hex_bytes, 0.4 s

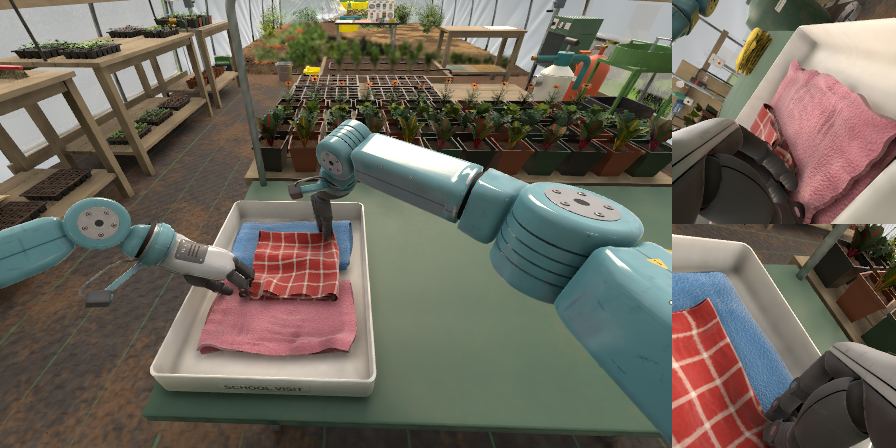R -22 401 455, 6 98 -18, -32 19 93, 0, tips 14 39 124, 22 49 125, 4 50 124. L -186 422 318, 14 97 21, -99 14 0, 9, tips 15 -37 123, 21 -64 125, 4 -60 125. Base. Head 0 40. Camera 451, 0 64 77, 100 0 0

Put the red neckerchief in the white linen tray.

7F37FD7E67AF7F981CE2F7C75F28C78249CD8A27FC92A849800800800800800800E28800800800800800800800800800800800800800800
